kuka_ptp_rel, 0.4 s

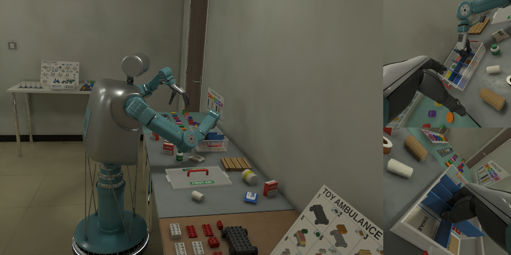R joints 64 19 -40 83 68 -79 -38, 585 -64 833, 7 4 -100, 23 97 6, 0, tips 14 40 125, 20 52 126, 4 54 124. L joints 85 46 -42 125 76 -95 33, 474 159 1018, 0 0 -100, -82 57 -1, 96, tips 15 12 123, 21 -106 124, 4 -106 125. Torso joints 201. Base. Camera -259 -1683 1482, 40 87 -30, 92 -40 7

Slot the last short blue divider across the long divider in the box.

R: PTP_REL {A1 -0.29, A2 -0.05, A3 -0.02, A4 -0.34, A5 -0.12, A6 0.54, A7 -0.52}
